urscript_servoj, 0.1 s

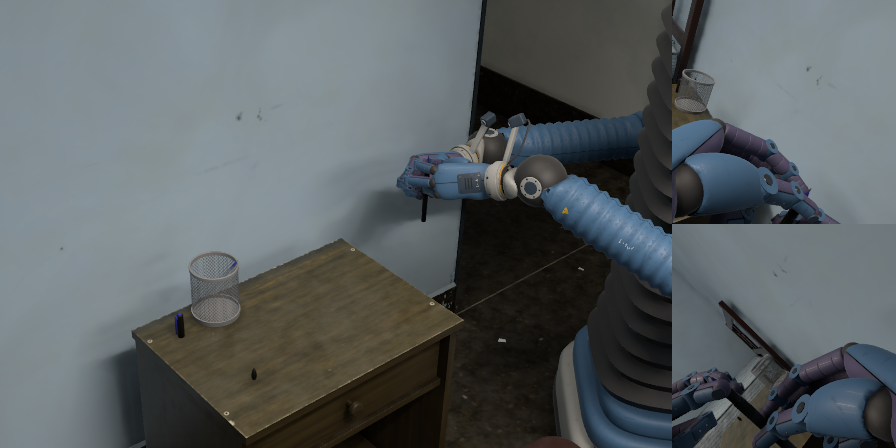R joints 0 14 -18 101 101 -29 1, 589 -9 584, 9 100 1, 100 -9 0, 6, tips 15 31 144, 24 52 143, 7 52 142, -10 36 58. L joints -1 16 -25 121 3 -34 87, 585 -1 640, 40 -85 -35, -90 -43 2, 9, tips 21 -35 144, 24 -52 141, 6 -67 142, -9 -32 70. Torso joints 272. Camera 628 1658 1560, 6 -84 -54, -100 -9 2
servoj([0.0068, 0.2486, -0.3079, 1.7611, 1.7659, -0.4977, 0.0172]) # right
rq_move(242) # right
set_thumb([0.015, 0.031, 0.144]) # right
set_index([0.024, 0.052, 0.143]) # right
set_middle([0.007, 0.052, 0.142]) # right
set_ring([-0.010, 0.036, 0.058]) # right
servoj([-0.0198, 0.2783, -0.4399, 2.1088, 0.0521, -0.6014, 1.5164]) # left
rq_move(235) # left
set_thumb([0.021, -0.035, 0.144]) # left
set_index([0.024, -0.052, 0.141]) # left
set_middle([0.006, -0.067, 0.142]) # left
set_ring([-0.009, -0.032, 0.070]) # left
set_torso([0.272])

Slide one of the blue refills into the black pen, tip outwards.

rq_move(255) # right
set_thumb([0.017, 0.047, 0.143]) # right
set_index([0.022, 0.043, 0.139]) # right
set_middle([0.006, 0.045, 0.139]) # right
servoj([-0.0205, 0.2793, -0.4394, 2.1082, 0.0524, -0.6000, 1.5163]) # left
rq_move(242) # left
set_thumb([0.022, -0.038, 0.144]) # left
set_index([0.023, -0.050, 0.140]) # left
set_middle([0.006, -0.066, 0.142]) # left
set_ring([-0.009, -0.032, 0.071]) # left
